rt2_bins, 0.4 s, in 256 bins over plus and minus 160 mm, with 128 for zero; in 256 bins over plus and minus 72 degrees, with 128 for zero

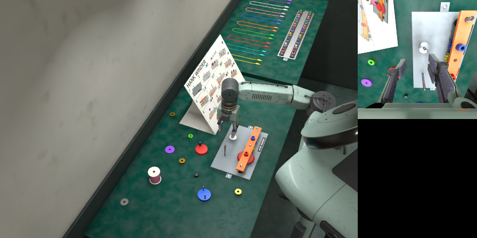R 667 -71 94, 0 1 -100, -89 -47 -1, 52. Base. Camera -140 713 1361, 57 -38 -73, -60 -80 -6

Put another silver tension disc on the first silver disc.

0 147 198 146 128 128 128 145 128 128 128
